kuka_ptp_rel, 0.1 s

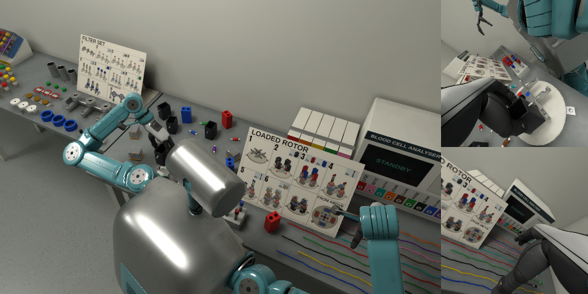R joints 144 77 -72 115 -81 108 -141, 399 -370 310, 0 0 -100, 100 0 0, 96, tips 15 -12 123, 21 106 124, 4 106 125. L joints 126 113 -80 129 133 -95 -45, 273 376 151, 1 0 -100, -31 95 0, 35, tips 14 -20 124, 21 -69 125, 4 -70 126. Torso joints 187. Base. Camera -169 -381 1092, 48 47 -74, 70 -71 0

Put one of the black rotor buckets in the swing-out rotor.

L: PTP_REL {A1 -0.15, A2 0.12, A3 -0.29, A4 0.18, A5 -0.22, A6 0.32, A7 -0.21}
L: GRIP(20.0)
